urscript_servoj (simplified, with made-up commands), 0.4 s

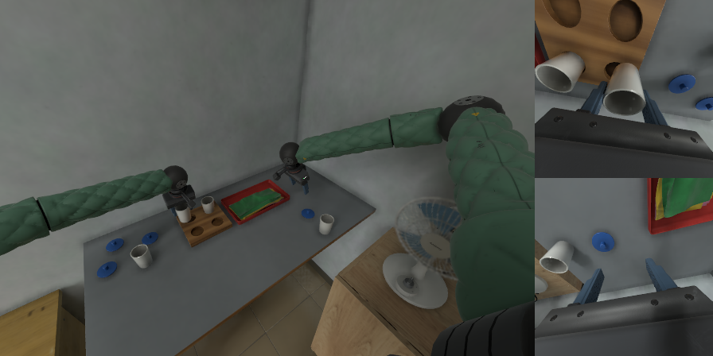R joints 101 55 -124 99 -106 75 -54, 795 -465 147, 9 -33 -94, 97 23 1, 74. L joints 79 25 -97 84 66 -74 78, 899 45 97, 25 6 -97, -23 97 1, 57. Torso joints 853. Base. Camera 149 -37 743, 75 -31 -58, -38 -92 0
right: servoj([1.7633, 0.9607, -2.1565, 1.7352, -1.8570, 1.3101, -0.9495])
right: rq_move(84)
left: servoj([1.3818, 0.4417, -1.6899, 1.4742, 1.1502, -1.2923, 1.3559])
left: rq_move(122)
set_torso([0.853])
set_base([0.000, 0.000, 0.0000])

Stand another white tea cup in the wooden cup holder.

right: servoj([1.7642, 0.9609, -2.1565, 1.7374, -1.8576, 1.3115, -0.9476])
left: servoj([1.3730, 0.3926, -1.6882, 1.3889, 1.1534, -1.2726, 1.3238])
left: rq_move(128)
set_base([0.000, 0.000, -0.0002])
